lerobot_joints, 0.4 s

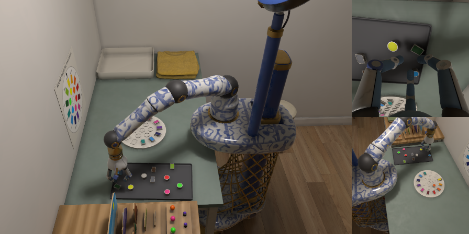R joints -39 63 -16 63 17 57 51, 574 312 60, -1 0 -100, 88 -47 -1, 34, tips 0 -25 146, 22 13 147, -21 13 146. Torso joints 574. Base. Camera 347 1234 1262, -3 -74 -67, -100 4 0
{"j1.pos": -38.9, "j2.pos": 62.5, "j3.pos": -15.5, "j4.pos": 62.6, "j5.pos": 16.8, "j6.pos": 57.2, "j7.pos": 50.5, "grip.pos": 24, "thumb_x.pos": 0.0, "thumb_y.pos": -25.1, "thumb_z.pos": 146.4, "index_x.pos": 22.0, "index_y.pos": 12.9, "index_z.pos": 146.5, "middle_x.pos": -21.3, "middle_y.pos": 12.7, "middle_z.pos": 146.3, "t1.pos": 574.3, "forward.pos": 0.0, "left.pos": 0.0, "turn_left.pos": 0.0}

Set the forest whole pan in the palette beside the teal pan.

{"j1.pos": -39.3, "j2.pos": 68.2, "j3.pos": -15.3, "j4.pos": 53.4, "j5.pos": 17.1, "j6.pos": 60.0, "j7.pos": 53.4, "grip.pos": 24, "thumb_x.pos": 0.0, "thumb_y.pos": -25.8, "thumb_z.pos": 146.7, "index_x.pos": 21.8, "index_y.pos": 13.2, "index_z.pos": 146.6, "middle_x.pos": -21.3, "middle_y.pos": 13.0, "middle_z.pos": 146.0, "t1.pos": 574.3, "forward.pos": 0.0, "left.pos": -0.1, "turn_left.pos": 0.0}
